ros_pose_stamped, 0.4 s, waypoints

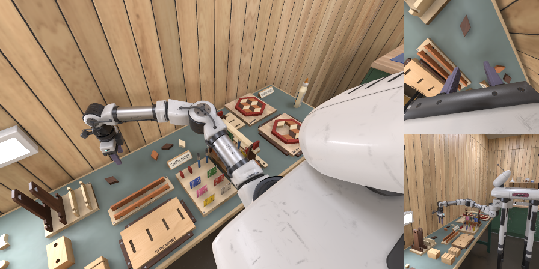R 810 254 172, 0 0 -100, 92 -40 0, 54. Base. Camera 185 235 809, 58 -38 -72, -57 -82 -4
pose: {position: {x: 0.8101, y: 0.2537, z: 0.1721}, orientation: {x: 0.836, y: 0.549, z: -0.001, w: 0.001}}
gripper: {position: 0.0538}
base: {forward: 0.0000, left: 0.0000, turn_left: 0.000}

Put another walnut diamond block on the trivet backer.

pose: {position: {x: 0.8406, y: 0.3333, z: 0.0581}, orientation: {x: 0.804, y: 0.594, z: 0.001, w: 0.002}}
base: {forward: 0.0000, left: -0.0002, turn_left: 0.000}
